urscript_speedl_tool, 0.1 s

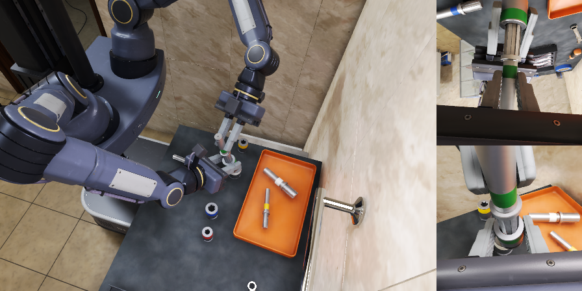R 36 732 434, 69 43 58, 69 -15 -71, 35. L 16 647 433, -40 63 -66, 76 -17 -62, 18. Camera 844, 0 83 55, 100 0 0

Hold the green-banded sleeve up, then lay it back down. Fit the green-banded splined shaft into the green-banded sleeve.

speedl(in_tool([0.000, 0.000, 0.000, 0.00, 0.00, 0.00]), a=5) # right
rq_move(255) # right
speedl(in_tool([0.022, -0.003, 0.015, -0.10, -0.05, -0.03]), a=5) # left
rq_move(252) # left
